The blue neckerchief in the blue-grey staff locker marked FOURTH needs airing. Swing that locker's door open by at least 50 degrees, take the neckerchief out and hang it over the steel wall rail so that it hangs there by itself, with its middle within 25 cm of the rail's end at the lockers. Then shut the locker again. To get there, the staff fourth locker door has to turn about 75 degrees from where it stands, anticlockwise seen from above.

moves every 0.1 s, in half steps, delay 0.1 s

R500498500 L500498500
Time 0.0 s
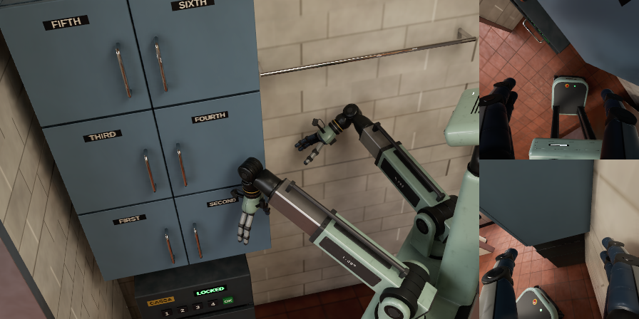C538 R538800635420556479491523597126t500425646i512574647m488574647e598772626 L488799541500600500558500582126t500575645i512426647m488426647e507748528

R500502500 L500502500
R500510500e500512500 L500510500e500512500
R500522500e500524500 L500524500e500524500
R499536498e500538500 L500538500e500538500
R499548498e499548498 L500548500e500548500
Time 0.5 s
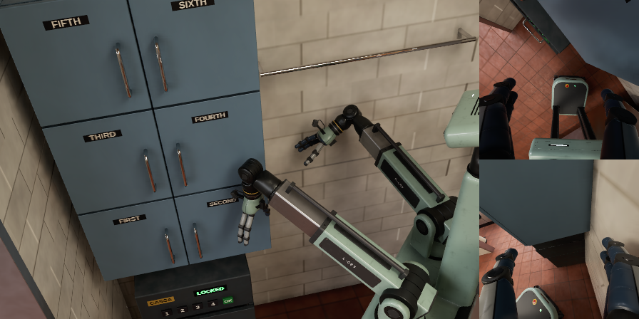C538 R538802635420556479491523597126t500425646i512574647m488574647e598774627 L488801542500600500558500582126t500575645i512426647m488426647e507750528

R499556498e499556498 L499556498e500556500
R500554500e500556500 L499554498e500554500
R500550500e500552500 L499550498e500552500
R500552500e500554500 L500550500e500552500
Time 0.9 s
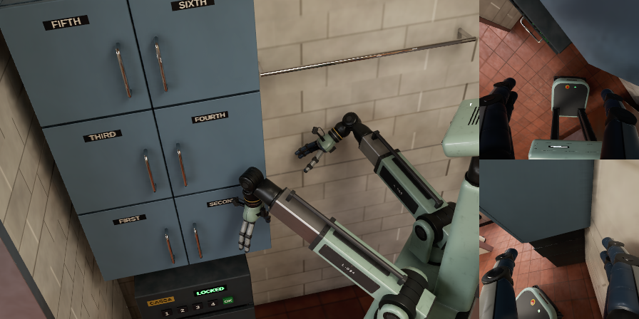C538 R538811635420556479490523597126t500425646i512574647m488574647e598783626 L488810542500600500558500582126t500575645i512426647m488426647e507759528

R500554500e500554500 L500552500e500554500
R500554500e500554500 L500554500e503554501
R500552500e500554500 L500554500e500554500
R500550500e500552500 L502550499e500552500
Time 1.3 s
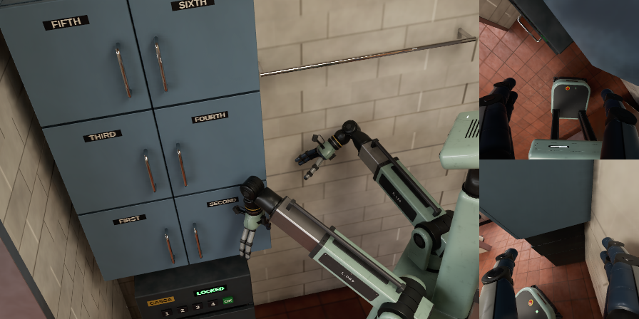C538 R538820635420556479490523597126t500425646i512574647m488574647e598792626 L488819542500600500558500582126t500575645i512426647m488426647e507768528

R500546500e500548500 L502546499e500548500
R502540499e500544500 L500540500e500542500
R501546497e500548500 L500546500e500548500
R499542498e500546500 L499544498e500546500
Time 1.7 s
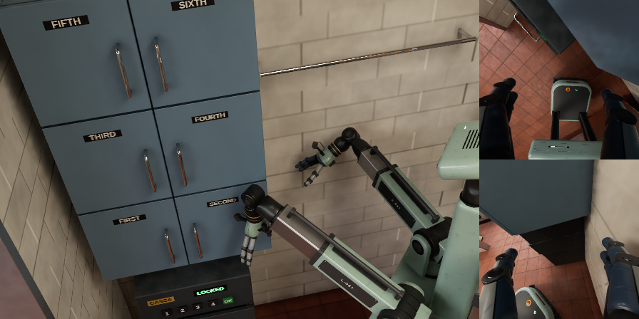C538 R538829635420556479490523597126t500425646i512574647m488574647e598800626 L488827542500600500558500582126t500575645i512426647m488426647e507777528

R499550498e500552500 L499550498e500552500
R500552500e500554500 L499552498e500554500
R500556500e500556500 L500554500e500556500
R500554500e500556500 L500554500e500556500
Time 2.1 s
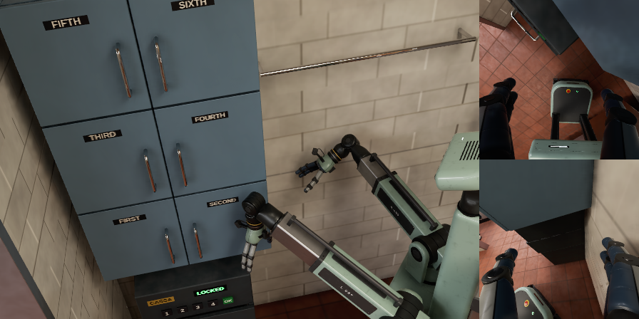C538 R538837635420556479491523597126t500425646i512574647m488574647e598809626 L488836541500600500558500582126t500575645i512426647m488426647e507785528

R500548500e500550500 L500548500e500550500
R500538500e500542500 L500540500e500542500
R500524500 L500526500
R500512500
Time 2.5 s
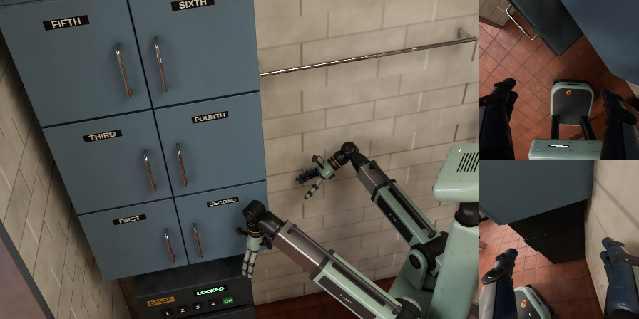C538 R538846635420556479491523597126t500425646i512574647m488574647e598818626 L488845541500600500558500582126t500575645i512426647m488426647e507794528

hold
hold
hold
hold
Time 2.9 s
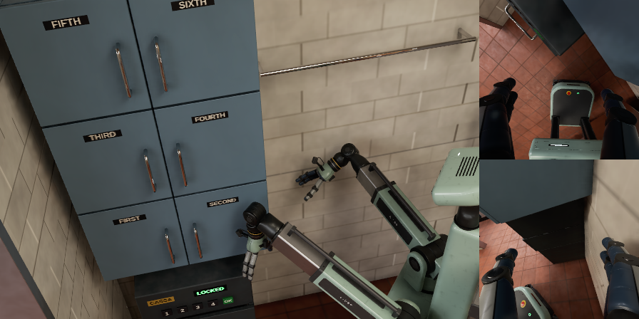C538 R538848635420556479491523597126t500425646i512574647m488574647e598819627 L488846542500600500558500582126t500575645i512426647m488426647e507796528

R510514496501500497500 L490482495507500507500t500492500i500509500m500509500
R520530495502500496500 L480462491512502516500t500488500i500512500m500512500
R532548492503500493500 L468438487520504525500t500489500i500511500m500511500
R539556490503500493500 L462424488526504531500t500491499i500511499m500511499
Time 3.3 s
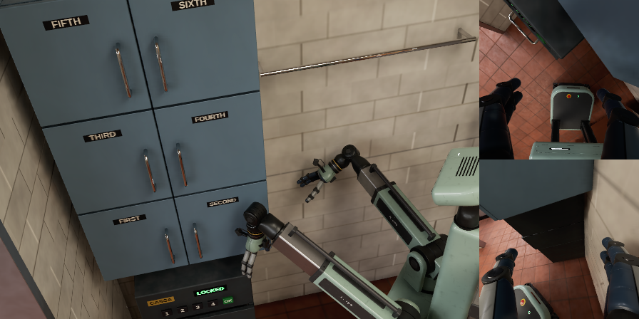C538 R540851635421557479491523597126t500425646i512574647m488574647e599821626 L486843541494600505558500581113t500566646i512436647m488436647e507794526

R544562487504500491500 L457418487528504534500t500493500i500511500m500511500
R544562484504500491500 L456414490529502536500t500494500i500511500m500511500
R542556484504500491500 L455412493530504538500t500494500i500512500m500512500
R535550485502498492500 L455412495530504538500t500493500i500512500m500512500
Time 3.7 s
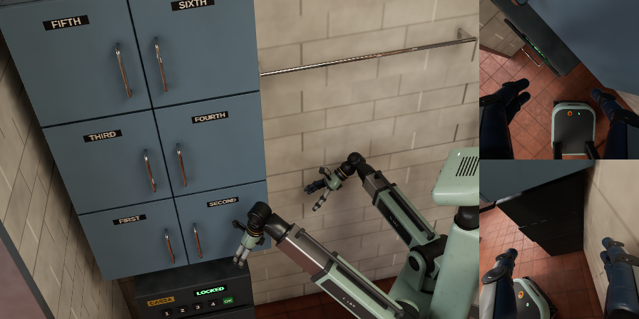C538 R548861633424561480492521597126t500425646i512574647m488574647e604827623 L478829539475595521560498580093t500558646i512448647m488448647e511785517

R530540488502498492500 L455412495530504538500t500493500i500512500m500512500
R524532490 L455410495530502538500t500492500i500511500m500511500
L457408496530502538500t500491500i500505500m500505500
R508508497501500497500 L459408495530502538500t500491500i500504500m500504500
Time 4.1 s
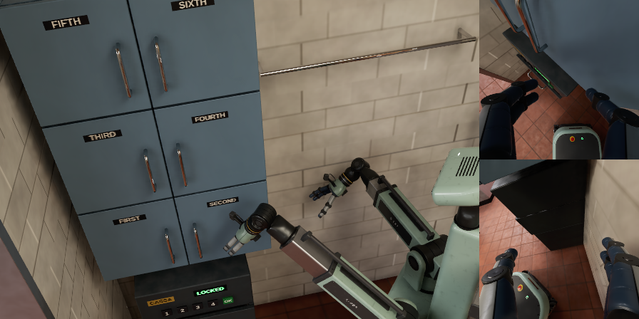C538 R553868630426564480492521598126t500425646i512574647m488574647e607832620 L470813539457582538562497578071t500549646i512461647m488461647e514779508

L459408495530502538500t500491500
L459408495530502538500t500502500i500501500m500501500
L460408497530502538500t500494499i500507499m500507499
L461408498530502538500t500496500i500501500m500501500
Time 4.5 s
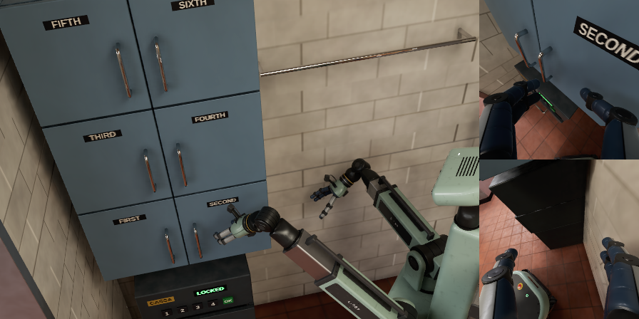C538 R553869630427565480492520598126t500425646i512574647m488574647e608833619 L463797539441563551564497577062t500543646i512463647m488463647e516775501

L463406497530502538500t500489499i500506499m500506499
L465406496530502538500t500497500i500498500m500498500
L466406495530502538500i500498500m500498500
L466408495530502538500t500502500
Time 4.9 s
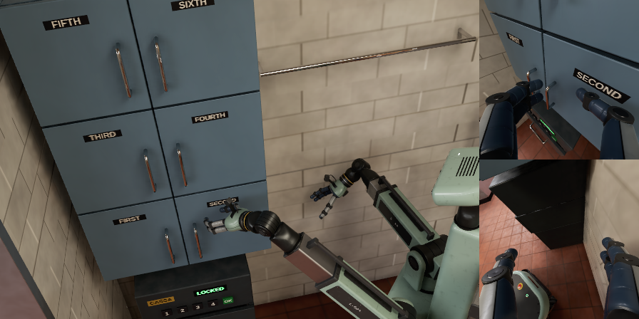C538 R553869630427565480492520598126t500425646i512574647m488574647e607832619 L456781539431539561566498575051t500535645i512467646m488467646e516773496

L466408495530502538500
L468408494530500538500
L471408495531500535500
L472412494529500536500
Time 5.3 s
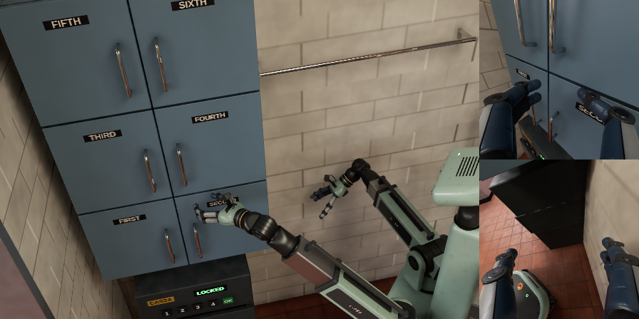C538 R553869630427565480492520598126t500425646i512574647m488574647e607832619 L450764538426512566567499574055t500537645i512465646m488465646e514773492

L475418494527500532500
L480428494525500532500
L484440493522500524500
L487454494517500520500
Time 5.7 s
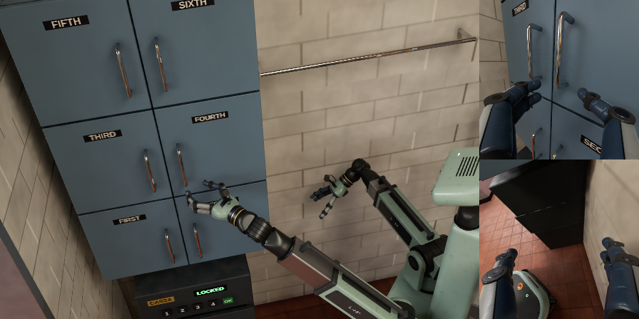C538 R553869630427565480492520598126t500425646i512574647m488574647e607832619 L446750537426488567567500574055t500537645i512465646m488465646e510773491

L491470496
hold
hold
L500498500501500502500
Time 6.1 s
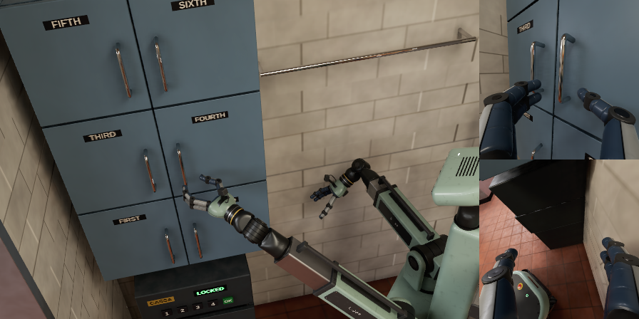C538 R553869630427565480492520598126t500425646i512574647m488574647e607832619 L445745536427479566567500574055t500537645i512465646m488465646e508773491

hold
hold
L492496510t500494500i500506500m500506500
L485494521t500488500i500512500m500512500
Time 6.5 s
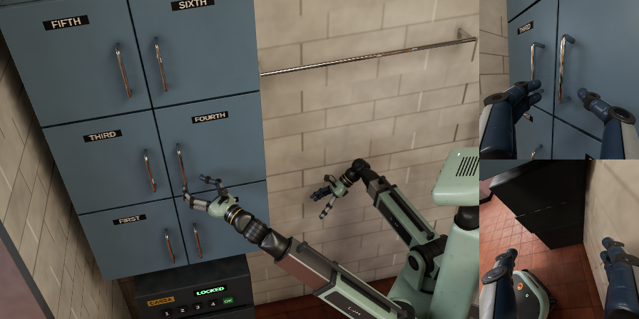C538 R553869630427565480492520598126t500425646i512574647m488574647e607832619 L445745536428478565567500574055t500537645i512465646m488465646e508774491

L472490531501500502500
L468488536t500488500i500512500m500512500
L467486535t500488500i500512500m500512500
L471488530t500488500i500511500m500511500
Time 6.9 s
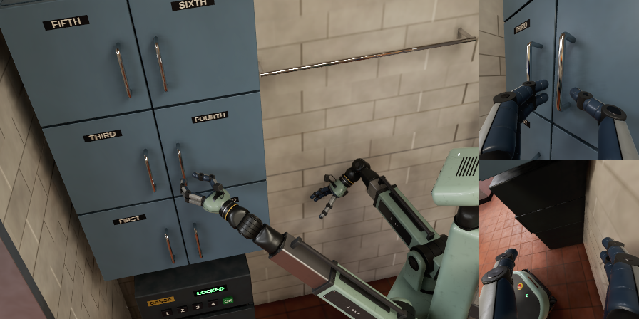C538 R553869630427565480492520598126t500425646i512574647m488574647e607832619 L441743541428477565567500574029t500523645i512477646m488477646e504772495

L476492522t500498500i500502500m500502500
L482494516t500493497i500505498m500505498
L489496509t500498500i500501500m500501500
Lt500492497i500506498m500506498
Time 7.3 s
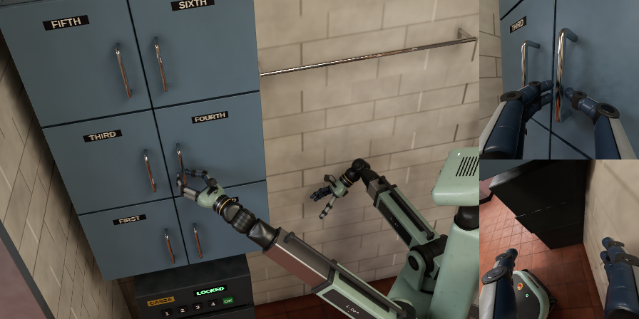C538 R553869630427565480492520598126t500425646i512574647m488574647e607832619 L437742545428478565567500574013t500515644i512485646m488485646e500771499

Lt500489496i500509497m500509497
Lt500487494i500510496m500510496
Lt500488495i500509497
Lm500507498
hold
L500498496500498500500
L507498484500490500500
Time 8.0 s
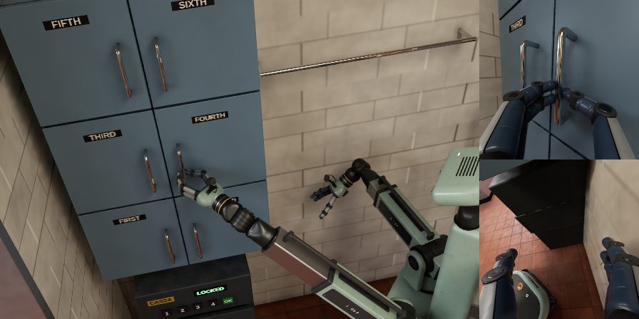C538 R553869630427565480492520598126t500425646i512574647m488574647e607832619 L436742546428477565567500574006t500512644i512488645m488489645e499771499

L511498469500480500500
L521498451500470500500
L529498437500462500500
L537500430500458500500
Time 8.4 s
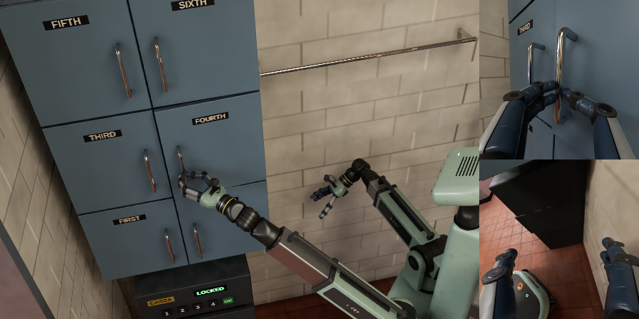C538 R553869630427565480492520598126t500425646i512574647m488574647e607832619 L438742542422478558560500580006t500512644i512488645m488490645e504771499

L540500432500456500500
L545500432501456502500
L549498434501454502500
R499500498 L553498434501454502500t500488495i500510496m500508497
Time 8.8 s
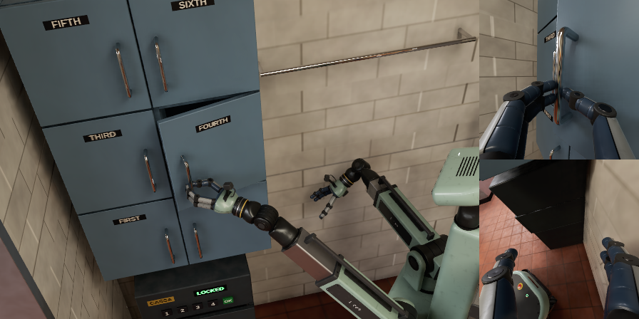C538 R553869630427565480492520598126t500425646i512574647m488574647e607832619 L444742530410477538538500592006t500512644i512488646m488489645e516772500

L557498436500452500500
L561498439500452500500
R500498500 L566498443500450500500
L568498446501450502500
